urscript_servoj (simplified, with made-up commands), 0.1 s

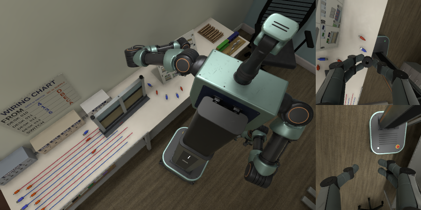R joints -49 9 120 9 -74 -85, 130 -256 34, -5 4 -100, 2 100 4, 45, tips 0 -31 145, 12 30 146, -12 30 146. L joints -25 67 131 70 -83 122, 282 318 229, -11 -20 -97, -6 -98 21, 17, tips 0 17 145, 12 -17 147, -12 -17 146. Torso joints 828. Base. Camera -452 66 1271, 37 23 -90, 53 -85 0
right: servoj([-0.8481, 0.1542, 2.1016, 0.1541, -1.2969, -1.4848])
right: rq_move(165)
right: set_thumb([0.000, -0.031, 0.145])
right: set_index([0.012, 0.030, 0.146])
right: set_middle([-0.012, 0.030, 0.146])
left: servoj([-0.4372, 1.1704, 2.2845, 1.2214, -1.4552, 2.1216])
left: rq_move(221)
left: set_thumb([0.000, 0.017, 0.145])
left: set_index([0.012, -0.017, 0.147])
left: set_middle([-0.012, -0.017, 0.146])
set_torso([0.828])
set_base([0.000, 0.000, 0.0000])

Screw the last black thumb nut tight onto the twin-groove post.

right: servoj([-0.8474, 0.1551, 2.1010, 0.1553, -1.2972, -1.4845])
right: rq_move(164)
right: set_thumb([0.000, -0.032, 0.145])
right: set_index([0.012, 0.031, 0.146])
right: set_middle([-0.012, 0.031, 0.146])
left: servoj([-0.2538, 0.9586, 2.3712, 1.1278, -1.7527, 2.2825])
left: rq_move(252)
left: set_thumb([0.000, 0.011, 0.143])
left: set_index([0.012, -0.012, 0.145])
left: set_middle([-0.012, -0.013, 0.145])
set_base([0.000, 0.000, -0.0001])
